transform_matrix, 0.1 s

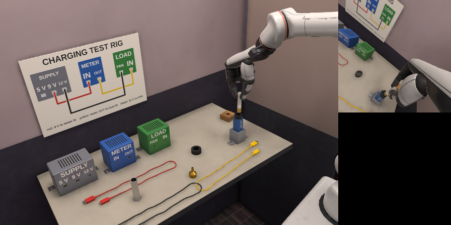R 494 -51 204, 0 0 -100, 100 -8 0, 0, tips 21 52 176, 23 80 178, 9 64 89, -15 61 79, -31 59 72. Camera -73 775 689, 66 -57 -48, -68 -73 -8
matrix: 0.080 0.997 -0.002 0.494 0.997 -0.080 -0.004 -0.051 -0.004 -0.002 -1.000 0.204; gripper: 0.000; thumb: 0.021 0.052 0.176; index: 0.023 0.080 0.178; middle: 0.009 0.064 0.089; ring: -0.015 0.061 0.079; little: -0.031 0.059 0.072

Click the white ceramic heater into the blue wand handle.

matrix: 0.079 0.997 -0.002 0.497 0.997 -0.079 -0.004 -0.050 -0.004 -0.002 -1.000 0.199; thumb: 0.023 0.068 0.171; index: 0.026 0.064 0.171; little: -0.030 0.059 0.072
